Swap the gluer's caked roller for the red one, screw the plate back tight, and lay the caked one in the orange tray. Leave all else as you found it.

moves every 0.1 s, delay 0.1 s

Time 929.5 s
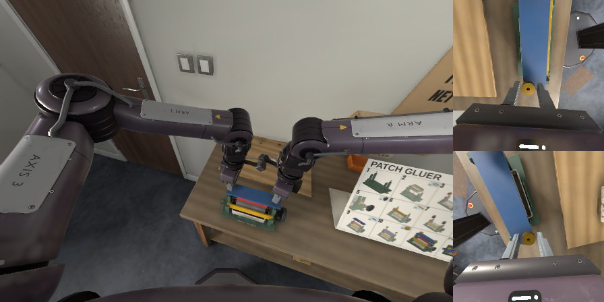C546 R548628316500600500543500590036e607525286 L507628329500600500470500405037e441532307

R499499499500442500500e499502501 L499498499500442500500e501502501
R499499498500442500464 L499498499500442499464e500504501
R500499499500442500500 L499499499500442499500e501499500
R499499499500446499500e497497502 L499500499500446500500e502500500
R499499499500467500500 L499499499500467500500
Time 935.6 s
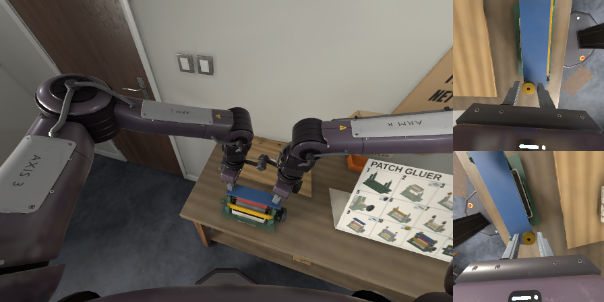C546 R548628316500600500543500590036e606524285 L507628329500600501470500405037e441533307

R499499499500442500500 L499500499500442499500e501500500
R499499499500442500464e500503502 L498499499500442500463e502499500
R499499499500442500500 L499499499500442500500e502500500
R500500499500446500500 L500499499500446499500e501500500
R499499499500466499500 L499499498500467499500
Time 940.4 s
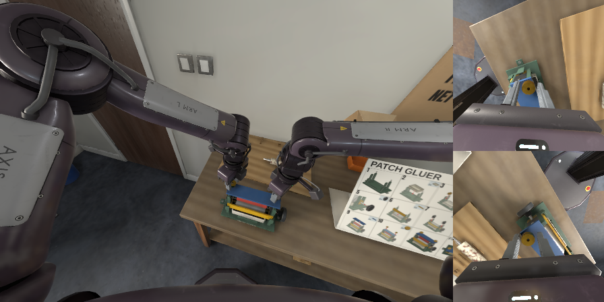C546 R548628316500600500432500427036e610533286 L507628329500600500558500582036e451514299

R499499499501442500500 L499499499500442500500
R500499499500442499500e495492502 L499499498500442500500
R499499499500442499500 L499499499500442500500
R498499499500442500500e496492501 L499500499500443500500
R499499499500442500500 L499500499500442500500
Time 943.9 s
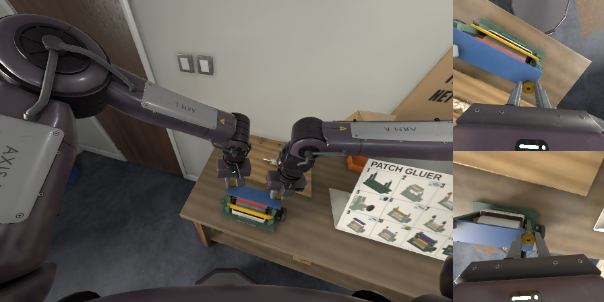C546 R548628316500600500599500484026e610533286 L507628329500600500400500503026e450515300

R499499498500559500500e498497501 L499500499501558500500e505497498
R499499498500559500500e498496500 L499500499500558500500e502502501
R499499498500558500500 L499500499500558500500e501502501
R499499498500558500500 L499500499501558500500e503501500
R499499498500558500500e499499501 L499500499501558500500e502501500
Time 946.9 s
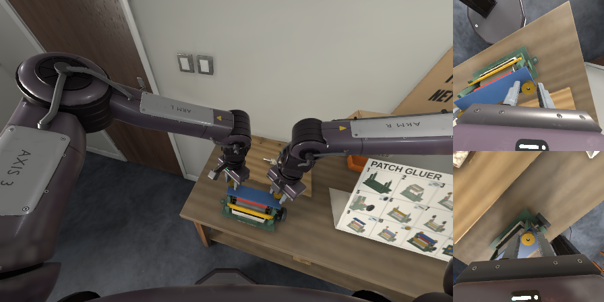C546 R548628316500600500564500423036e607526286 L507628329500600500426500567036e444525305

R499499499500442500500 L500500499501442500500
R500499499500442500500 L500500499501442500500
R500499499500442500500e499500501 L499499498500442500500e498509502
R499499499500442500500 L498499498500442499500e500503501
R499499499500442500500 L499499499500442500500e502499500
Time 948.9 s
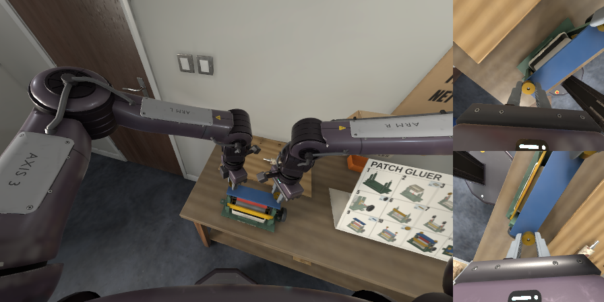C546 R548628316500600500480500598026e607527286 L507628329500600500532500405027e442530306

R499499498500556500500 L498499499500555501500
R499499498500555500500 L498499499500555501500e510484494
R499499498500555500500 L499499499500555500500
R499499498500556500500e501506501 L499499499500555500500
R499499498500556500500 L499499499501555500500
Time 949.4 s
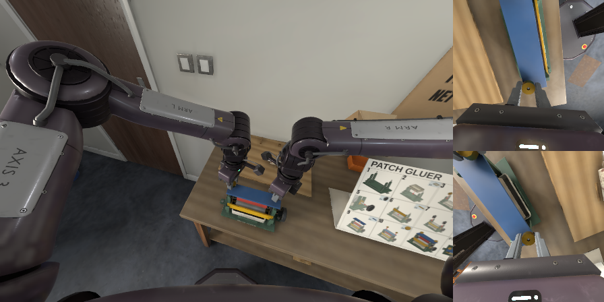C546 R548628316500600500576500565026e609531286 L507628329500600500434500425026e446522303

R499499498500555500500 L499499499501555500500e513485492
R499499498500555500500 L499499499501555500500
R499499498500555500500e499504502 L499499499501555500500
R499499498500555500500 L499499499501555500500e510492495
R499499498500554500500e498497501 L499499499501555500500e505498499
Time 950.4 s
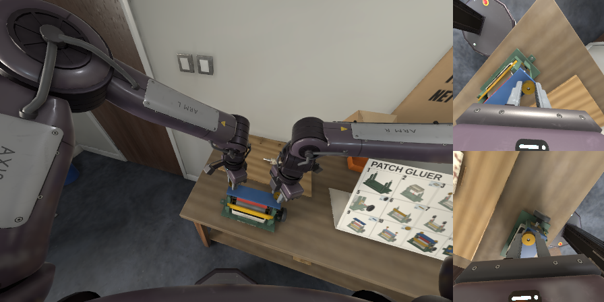C546 R548628316500600500517500401026e610534286 L507628329500600500470500595026e453512298

R499500498500555500500 L499499499500555500500e501503501
R499500498500554500500 L499499499500554500500e503500499
R499499498500549500500 L499499499501548500500e501501501
R499499498500542500500e498495501 L499499499501541500500
R498499499500535500500 L499499499500534500500
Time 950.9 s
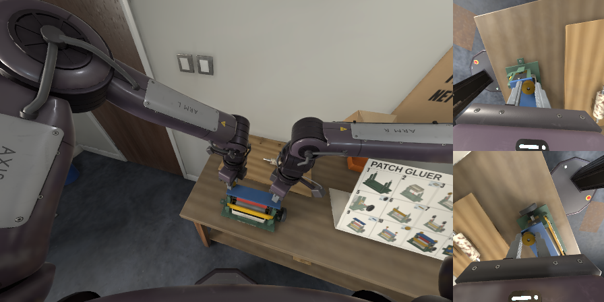C546 R548628316500600500429500430027e610535286 L507628329500600500561500579026e452513298

R499499499500528500500e498498501 L499499499500528500500
R499499498500516500500 L499499498500517500500
hold
R499499499500501500500
hold
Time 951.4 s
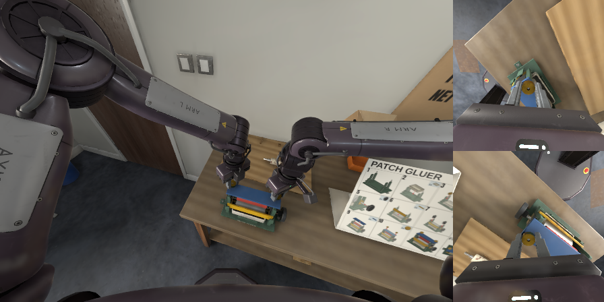C546 R548628316500600500410500457026e609533286 L507628329500600500583500555027e455510296

hold
R499499499500511500500 L499499498500511500500
R499499499500521500500 L499499498500521500500
R499499499501522500500 L499499499500521500500
R499499499501519500500 L498499499500517500500
R499499499500511500500 L499499499500511500500
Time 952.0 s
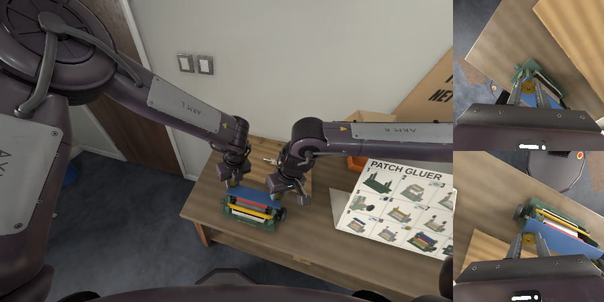C546 R548628316500600500402500480027e610534286 L507628329500600500594500533027e456509295

hold
hold
R499500499500501500523 L498499499500502500523
hold
L498499499500501500500
hold
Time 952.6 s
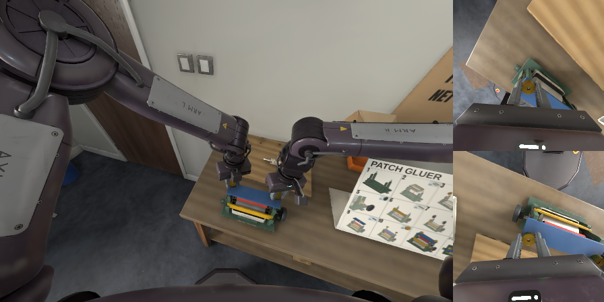C546 R548628316500600500401500486027e610534286 L507628329500600500596500527027e457508295

hold
hold
R499498499 L500499499
R499493499 L500495499
R499487499e499491498 L499488499
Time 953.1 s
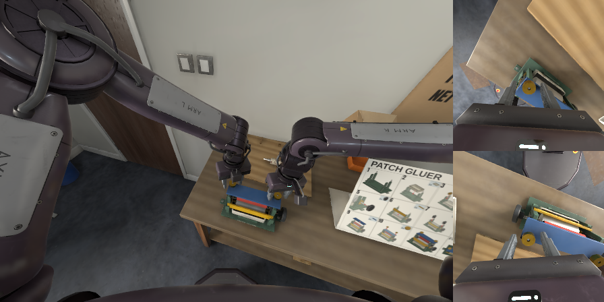C546 R548628316500600500401500487050e610534286 L507628329500600500596500526050e457508295

R500478500500495500500e498480495 L498477498
R501472503500487500500e497478494 L496469498500498500500
R504479510500471500500e497484496 L486469495500493500500
R508490518500455499500e496491500 L475475492500488500530
R509496521500448499500e494494503 L468483492500484500500
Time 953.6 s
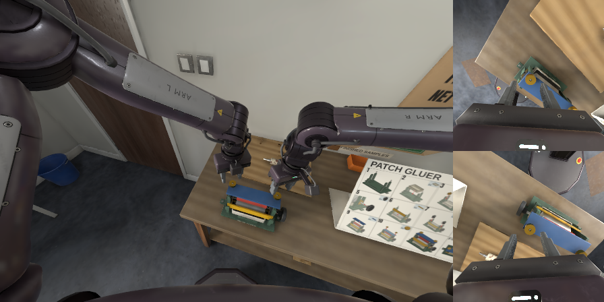C546 R549618319500600500407500464050e610526283 L504616328500600500595500531050e452501290

R508498522500447500500e494494503 L465490492500482500500
R509499521500446500500e493494504 L465493491500482500500e464500497
R509499521501446500500e492493505 L468494490500484500500e462506501
R509500521501446500500e490493506 L477496493500488500500e472507502
R509501521500446499500e488493507 L485498496500493500500e484506501
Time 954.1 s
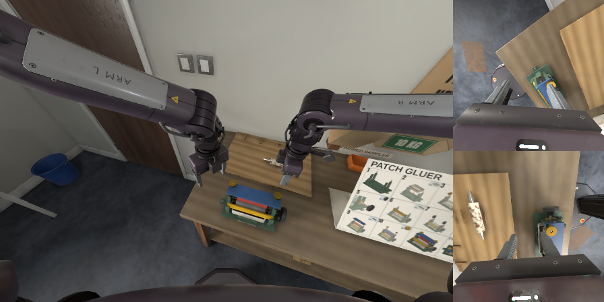C546 R555617331500600500481500402050e607522284 L487610324500600501581500559080e433498286

R510503522500446499500e490500509 L493499497500497500500e493504501
R511505524501446500500e491504510
R512509525500446500500e489505512
R512512525500447500500e489509514
R511515526501447500500e489513515
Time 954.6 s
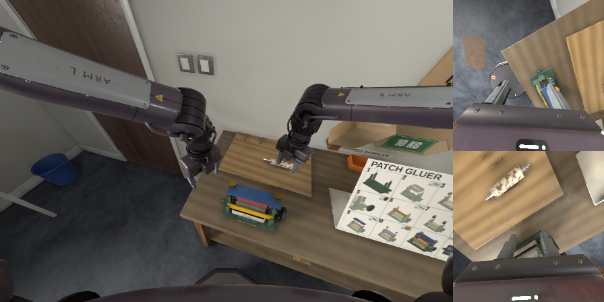C546 R561620344500600500574499433050e602522289 L483609323500600501576499565080e428499286

R511517527501448500500e486513516
R512518527500449500500e484515517
R512518527501449500500e482515517
R512518527501449500500e481517517
R512517527501449500500e480520517
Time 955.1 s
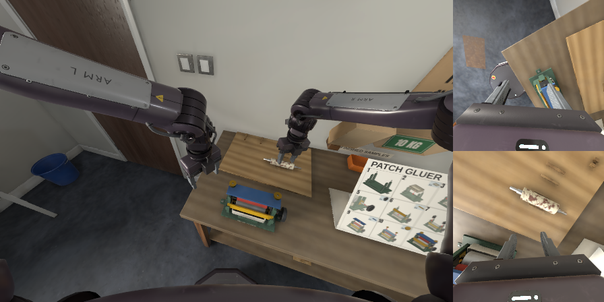C546 R567630360500600500597500526050e595529296 L483609323500600501576500565080e428499286

R510516525501452500500e480526517
R509515523501456499500e480528515
R508513517501466499500e482525512
R505510510500478500500e485520509
R502508504500488500500e488516506
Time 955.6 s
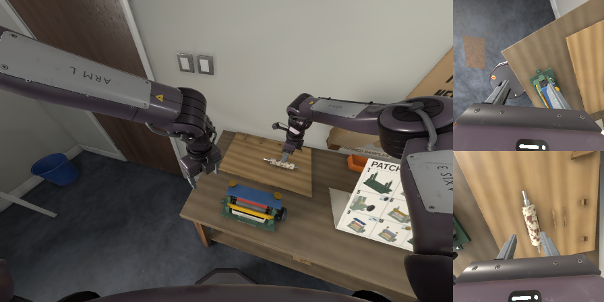C546 R573639374500600500546500589050e586541303 L483609322500600501576500565080e428499285

R500507501501495500500e493513503
R500504499501498500500
hold
hold
R499503498
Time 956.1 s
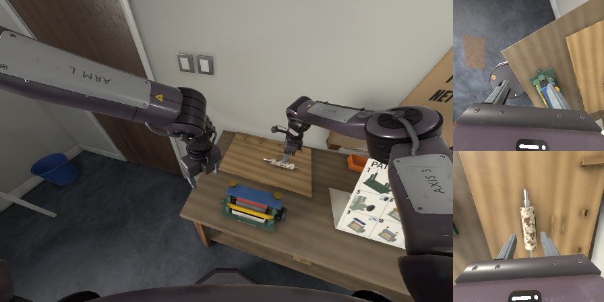C546 R574642375500600500534500594050e584545305 L483609322500600501576499564080e428499285

R499508498
R499515498e492518503
R499519499e490521504
R500521498e489518504
R499517498500500500464e490516504
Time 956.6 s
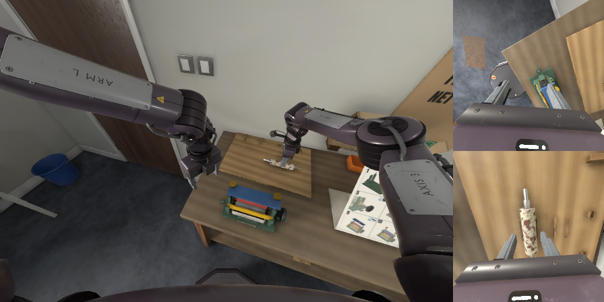C546 R574650375500600500535500594050e583552305 L483610322500600501576500564080e428500286

R499511498e491512504
R499508498
hold
hold
hold
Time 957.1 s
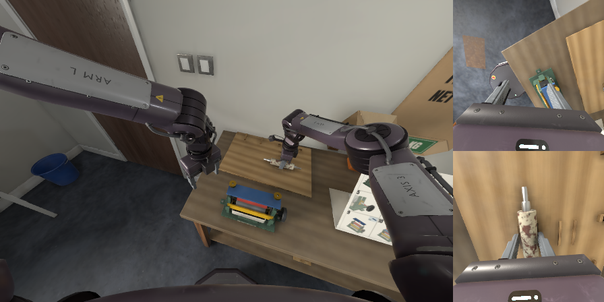C546 R574656376500600500535500594033e581555306 L483609322500600501576499565080e428499286

R500499498500500500490
R500499498500500500490
R500497498500500499490
R500492497
R499481497
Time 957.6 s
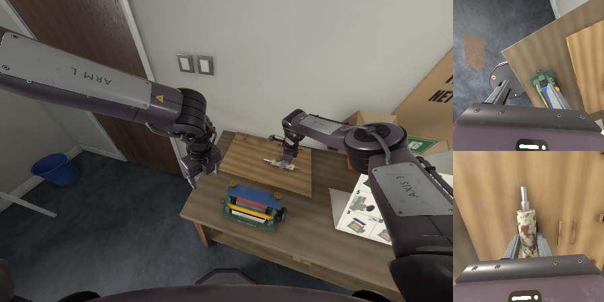C546 R574656375501600500535500594033e580555306 L483609322500600501576500565080e428499286

R500470498
R501461496502502500500
R504457491503504500500
R508455486505507500500
R511454482507509500500
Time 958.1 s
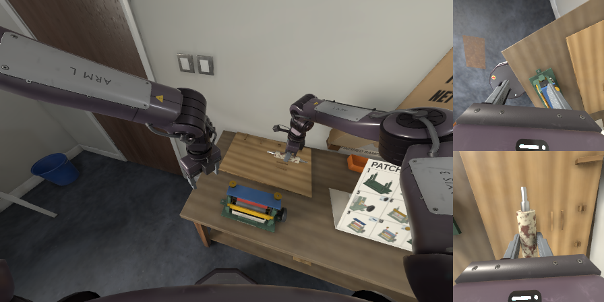C546 R576637373501600504539496592033e589544302 L483609322500600501576500565080e428499285

R513452480509510500500
R514452479509511500500
R513453479509511501500
R512453480509511501500
R513452480509511501500e522486466
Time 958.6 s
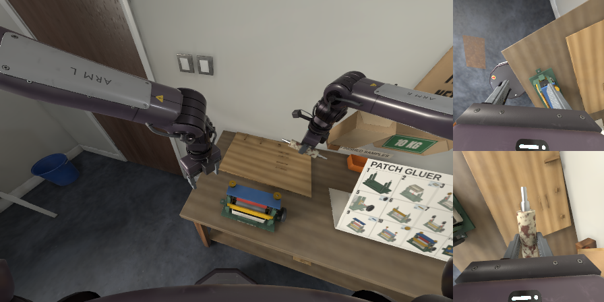C546 R583612363503598521557481580033e611533284 L483609322500600501576500564080e427499286

R514452479510511502500e519486465
R513452479510511502500e517489465
R513453479509511502500e514493468
R512457481508510503500e511498474
R510463485507508502500e509498477
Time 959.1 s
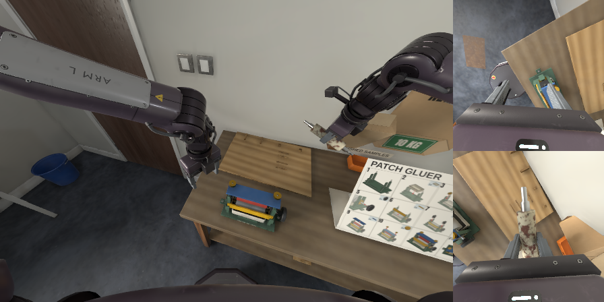C546 R591586352505592538573471562033e623527264 L483609323500600501576500564080e427499286

R507472489506506501500e505497483
R504482492504504501500e503499490
R502490495
R500495498
hold
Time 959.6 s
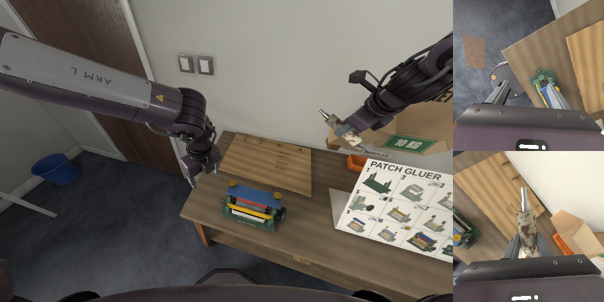C546 R595576348506589544578468554033e626528255 L483609323500600501576500564080e427499286

hold
hold
B499499501
R499498498 B496494503
B492488506
B489482510
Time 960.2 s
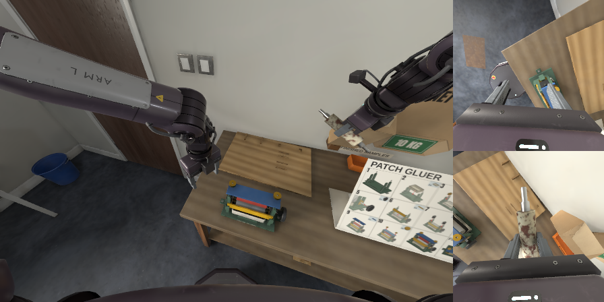C546 R595576348506590544578468554033e627528255 L483609323500600501576499565080e428499286

B485476514
B481469517
B478464519
B476460522
B473456525
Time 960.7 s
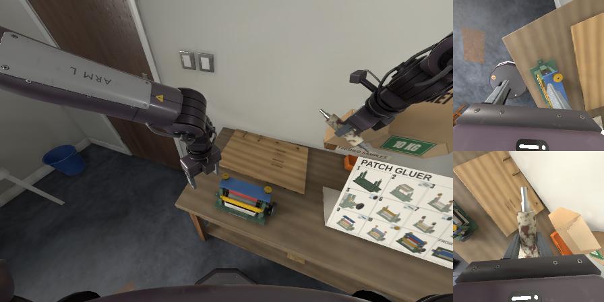C546 R595575348506589544578468554033e627528255 L483609322500600501576499564080e428499286

B470451527
B469448529
B467445530
B466443531
B465441532
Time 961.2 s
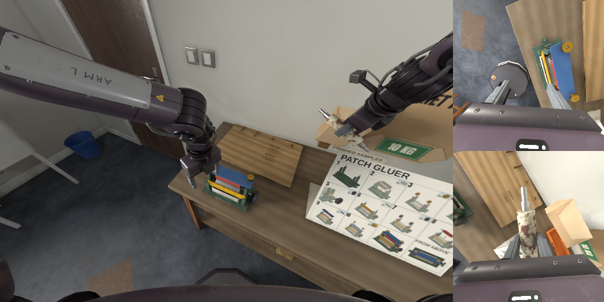C546 R595575348506589544578468554033e627528255 L483609323500600501576499564080e428499286

B464440533
B464439533
B464440533
B465441533
B466443532
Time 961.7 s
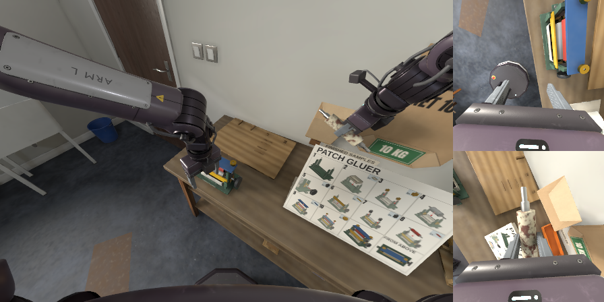C546 R595576348506589544578468554033e626528255 L483609323500600501576500564080e428500286

B468446530
B469449528
B471452526
B473456524
B476461522
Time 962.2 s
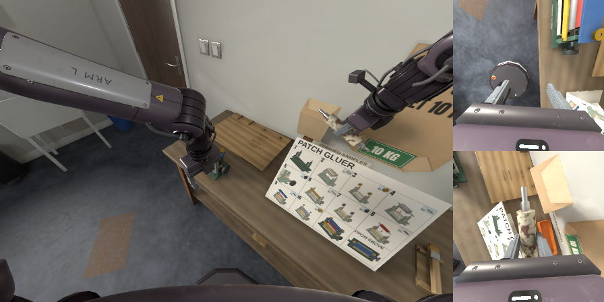C546 R595576348506589544578469554033e626528256 L483609323500600501576500565080e427500286

B479466520
B482471516
B486477513
B489483510
B493489506
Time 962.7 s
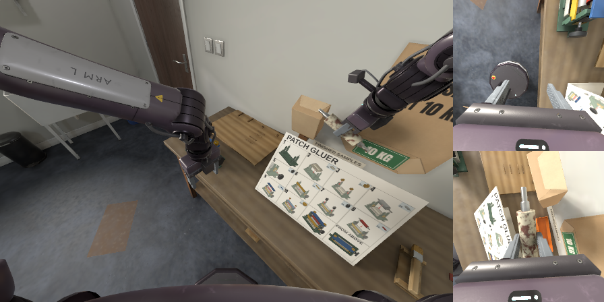C546 R594576348506589544578469554033e625528256 L482609323500600501576500565080e427500287

B497495502
hold
hold
R504499501
R513500502499500499500
